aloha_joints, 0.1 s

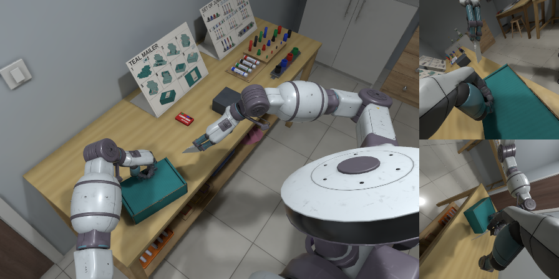R joints 66 67 -42 130 71 -56 -44, 626 -222 993, 56 -9 -82, 7 100 -7, 73, tips 21 13 153, 34 109 154, 9 103 154. L joints 81 27 -55 83 88 -81 -57, 739 18 873, 1 0 -100, 19 98 0, 0, tips 22 -52 150, 30 -70 152, 6 -72 153. Torso joints 454. Base. Camera 141 341 1920, 40 -47 -79, -74 -67 2
[1.421, 0.473, -0.959, 1.450, 1.539, -1.417, -1.002, 0.00, 0.022, -0.052, 0.150, 0.030, -0.070, 0.152, 0.006, -0.072, 0.153, 1.158, 1.174, -0.735, 2.260, 1.244, -0.971, -0.772, 0.62, 0.021, 0.013, 0.153, 0.034, 0.109, 0.154, 0.009, 0.103, 0.154, 0.454, 0.000, 0.000, 0.000]

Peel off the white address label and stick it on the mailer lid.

[1.421, 0.473, -0.959, 1.449, 1.538, -1.417, -1.003, 0.08, 0.021, -0.040, 0.154, 0.030, -0.076, 0.155, 0.006, -0.077, 0.155, 1.160, 1.172, -0.736, 2.258, 1.242, -0.977, -0.771, 0.60, 0.022, 0.012, 0.153, 0.034, 0.104, 0.155, 0.009, 0.103, 0.154, 0.454, 0.000, 0.000, 0.000]
